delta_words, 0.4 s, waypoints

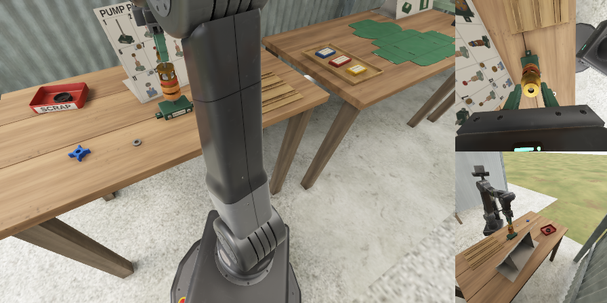R -181 277 575, 0 100 0, 40 0 -92, 40. Base. Head 11 51. Camera 1303, 0 78 63, 100 0 0

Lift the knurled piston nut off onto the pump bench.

R up 1 away 1 cw 53 B500500500
